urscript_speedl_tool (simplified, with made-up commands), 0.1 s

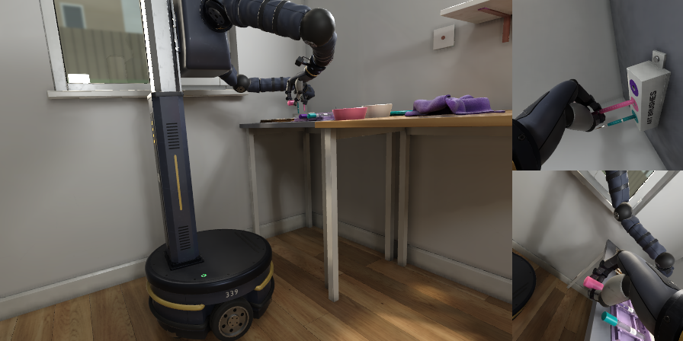R 157 -62 1280, -19 95 27, -56 -32 76, 15, tips 15 30 125, 24 58 126, 6 60 125, -10 43 56, -22 42 51. L 294 -90 1838, -25 38 89, -95 7 -30, 0, tips 15 -39 124, 17 -50 125, 7 -44 68, -10 -41 60, -21 -40 54. Base. Camera 807, -1 17 98, 100 6 0

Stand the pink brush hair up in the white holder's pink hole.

right: speedl(in_tool([0.000, 0.000, 0.000, 0.00, 0.00, 0.00]), a=5)
right: rq_move(255)
right: set_thumb([0.000, 0.000, 0.000])
right: set_index([0.000, 0.000, 0.000])
right: set_middle([0.000, 0.000, 0.000])
right: set_ring([0.000, 0.000, 0.000])
right: set_little([0.000, 0.000, 0.000])
left: speedl(in_tool([-0.022, -0.015, 0.045, 0.14, -0.18, -0.07]), a=5)
left: rq_move(255)
left: set_thumb([0.000, 0.000, 0.000])
left: set_index([0.000, 0.000, 0.000])
left: set_middle([0.000, 0.000, 0.000])
left: set_ring([0.000, 0.000, 0.000])
left: set_little([0.000, 0.000, 0.000])
set_base([0.000, 0.000, 0.00])
